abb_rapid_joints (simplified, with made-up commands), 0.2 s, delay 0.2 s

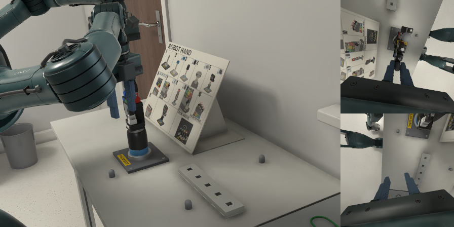R joints 123 71 -103 129 -71 97 -43, 328 -273 249, 1 1 -100, 98 20 1, 40. L joints 116 5 -101 75 -63 89 -32, 461 -35 282, 0 0 -100, -99 17 0, 16. Torso joints 316. Base. Camera -57 -1090 567, 50 79 -36, 82 -56 -10
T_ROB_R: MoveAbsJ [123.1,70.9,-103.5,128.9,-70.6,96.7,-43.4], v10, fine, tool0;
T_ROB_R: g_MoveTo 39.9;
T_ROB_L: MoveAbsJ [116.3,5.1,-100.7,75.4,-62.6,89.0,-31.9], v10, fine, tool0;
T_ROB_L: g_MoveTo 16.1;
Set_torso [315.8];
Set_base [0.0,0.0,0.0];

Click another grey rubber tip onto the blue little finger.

T_ROB_R: MoveAbsJ [123.0,70.9,-103.5,128.9,-70.7,96.6,-43.4], v10, fine, tool0;
T_ROB_L: MoveAbsJ [116.1,5.1,-100.8,75.6,-62.8,88.8,-31.9], v10, fine, tool0;
T_ROB_L: g_MoveTo 34.1;
